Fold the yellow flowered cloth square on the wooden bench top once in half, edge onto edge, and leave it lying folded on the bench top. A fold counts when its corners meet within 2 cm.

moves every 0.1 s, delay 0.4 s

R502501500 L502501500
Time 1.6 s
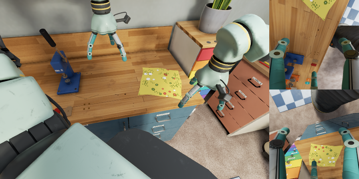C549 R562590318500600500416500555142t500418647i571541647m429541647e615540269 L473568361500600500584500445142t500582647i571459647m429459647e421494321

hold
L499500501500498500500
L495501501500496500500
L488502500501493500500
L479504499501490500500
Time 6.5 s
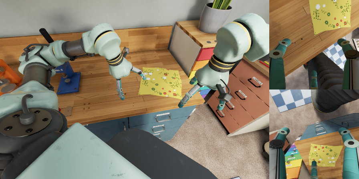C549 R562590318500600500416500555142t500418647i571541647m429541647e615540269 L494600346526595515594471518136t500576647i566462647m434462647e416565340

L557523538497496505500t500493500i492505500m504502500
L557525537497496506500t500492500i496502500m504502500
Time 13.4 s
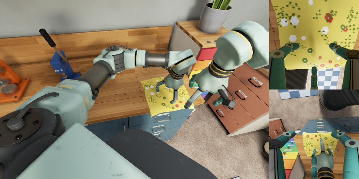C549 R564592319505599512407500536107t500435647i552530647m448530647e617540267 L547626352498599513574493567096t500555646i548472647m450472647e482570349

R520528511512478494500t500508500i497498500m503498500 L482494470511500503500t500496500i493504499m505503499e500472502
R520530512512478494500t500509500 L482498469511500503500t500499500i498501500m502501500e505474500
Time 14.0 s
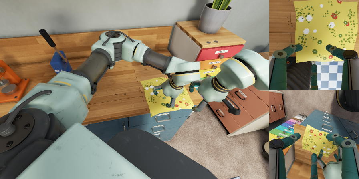C549 R571602324506594533400506501079t500450647i540523647m460523647e623547260 L539619340494595532574483565073t500544646i538478646m461477646e483556351

R517539513512478495500 L484519476512500503500e528490490
R515541512511479495500 L486523480512500503500e532495487
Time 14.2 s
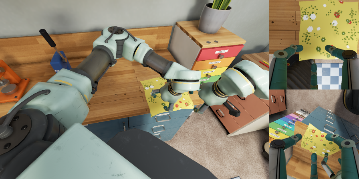C549 R574607327504592540401509490073t500452647i537521646m463521646e626550257 L536619336493592537575480564069t500542646i536479646m463479646e485552351

R513543512511479495500 L488528484512500503500e534502485
R510542511511480495500i501501500m499501500 L490530490511500503500e533507483
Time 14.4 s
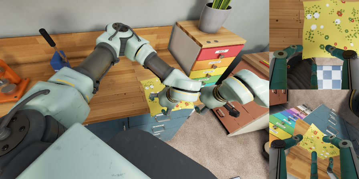C549 R576612329502589545403513478061t500456646i531518645m469518645e628555254 L533620331491590543575477562072t500544646i538478646m462478646e489549349

R508540510511481495500 L493531495510500503500
R506535508509484496500 L496528498508500502500
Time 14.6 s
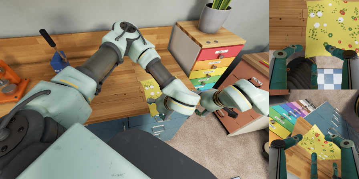C549 R579618331499586551407518468071t500455647i537521647m463521647e629560251 L531623328490587549575474561073t500544646i539477646m462478646e494547348

R504527506507487497500 L498522500506500502500
R503518504505491498500 L500515501504501501500
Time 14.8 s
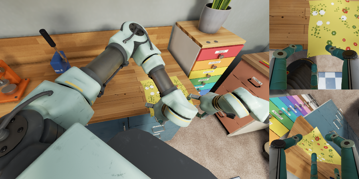C549 R580625333495583556412522459072t500455647i538522647m462522647e630565248 L528627325489583555576471559073t500544646i539477646m462478646e500547345

R502510502
L501504501
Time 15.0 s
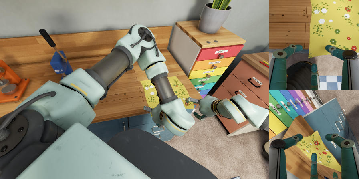C549 R581631335491580560417527451073t500455647i538522647m462522647e630570246 L527632325488580559576469557073t500544646i539477646m462478646e506549342

hold
hold
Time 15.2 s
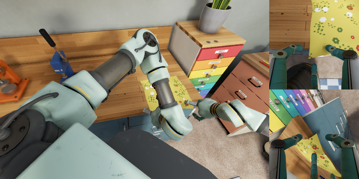C549 R581634336488578562421531447073t500455647i538522647m462522647e630574244 L526635325487577562576468556073t500544646i539477646m462478646e509551340

hold
hold
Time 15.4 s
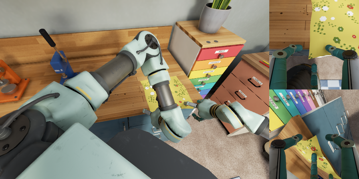C549 R581636336487577563423532445073t500455647i538522647m462522647e630575243 L526636325487577563577468555073t500544646i539477646m462478646e510552340

R502501501
R503502501
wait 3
R501501502t500497500i503502500m497502500
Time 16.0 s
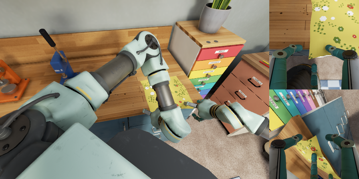C549 R581636336487577563423532445073t500455647i538522647m462522647e630575243 L526637325487577563577468555073t500544646i539477646m462478646e510553340

R501502504t500492500i508504500m492504500
R501502505i507504500m493504500 L502500501
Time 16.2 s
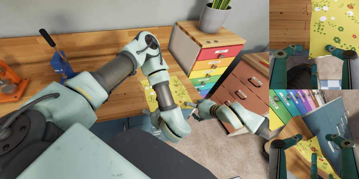C549 R582636336487577563423532445073t500455647i538522647m462522647e630575243 L526637325487577563577468555073t500544646i539477646m462478646e510553340

R501502506
R500502506
R500502506t500501500i500500499m500500499 L502500502m501500500
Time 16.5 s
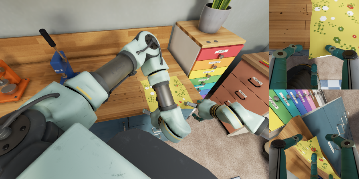C549 R582636336487577563423532445074t500454647i539522647m461522647e630576243 L526637325487577563577468555073t500544646i539477646m462478646e510553340

R500502507t500505500i494497500m506497500 L501500504t500496500i495503500m506503500
R500502508t500503500i497499500m503499500 L500500507t500497500i497502500m503501500
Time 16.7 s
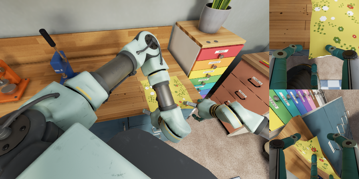C549 R582636337487577563423532445086t500449647i544525647m456525647e630576244 L526636325487577563577468555073t500544646i539477646m462478646e510553340

R499502512t500505500i493496500m507496500 L499501511t500495499i494504499m506503499
R499501515t500513498i485491497m515491497 L498501515t500488497i485509496m514508496
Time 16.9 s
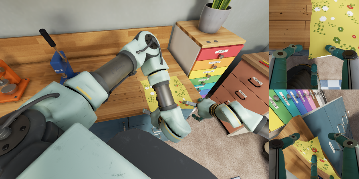C549 R582637338487577563423532445089t500447647i545526647m455526647e630576244 L526636325487577563577468555073t500544646i539477646m462478646e510552340

R498500517t500502500i498499500m502499500 L498501518t500498500i498501500m502502500
R498500518t500509499i490494498m510494498 L498500518t500493499i491505498m509505498
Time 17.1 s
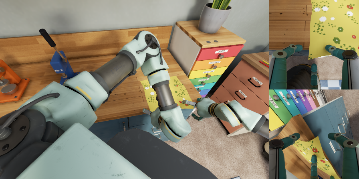C549 R581637339487577563423532445086t500449647i544525646m456525646e629576245 L526636325487577563577468555071t500543646i538478646m463478646e510552340

R498500515t500499501i504502501m496502501e490495518 L498500516t500502502i504498502m496498502
R499499512t500503501i500500501m500500501 L499499511t500499501i501500501m499499501
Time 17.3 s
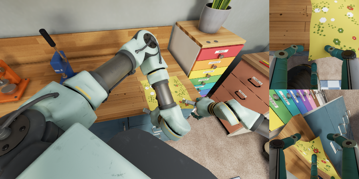C549 R581637340487577563423532445080t500451647i541524647m459524647e628576246 L526636327487577563577468555065t500541646i535480646m465480646e509552340

R501499506 Lt500499501i498501501m502501501
R502498501500501500500t500504500i498499500m502499500 L502498502i499501501m501501501
